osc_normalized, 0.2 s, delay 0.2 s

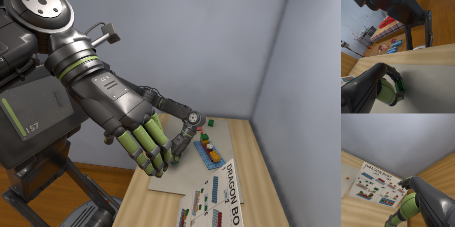R 464 -58 438, 0 0 -100, 100 0 0, 96, tips 15 -12 123, 21 106 124, 4 106 125, -13 107 122, -28 104 102. L 392 277 43, 0 -1 -100, 55 84 -1, 26, tips 15 -25 124, 24 -66 126, 7 -66 125, -10 -40 62, -21 -39 56. Base. Camera 611 -230 648, -35 77 -54, 91 41 -1

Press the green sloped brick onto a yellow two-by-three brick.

[0.000, 0.000, 0.000, 0.000, 0.000, 0.000, -1.00, 0.000, 0.000, 0.000, 0.000, 0.000, 0.000, 0.000, 0.000, 0.000, 0.000, 0.000, 0.000, 0.000, 0.000, 0.000, 0.127, 0.060, 0.042, 0.001, 0.003, 0.513, 0.77, 0.000, 0.000, 0.000, 0.000, 0.000, 0.000, 0.000, 0.000, 0.000, 0.000, -0.003, -0.006, -0.002, -0.001, -0.008, 0.000, 0.000, 0.000]
